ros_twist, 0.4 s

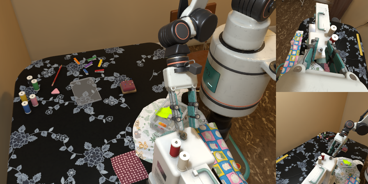R 439 367 352, 5 71 -70, 100 -6 0, 30. Camera 706 794 942, -20 -69 -70, -96 26 1

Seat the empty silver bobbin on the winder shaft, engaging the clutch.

twist: {linear: {x: -0.003, y: -0.064, z: 0.108}, angular: {x: 0.00, y: 0.00, z: 0.00}}
gripper: {position: 0.065}
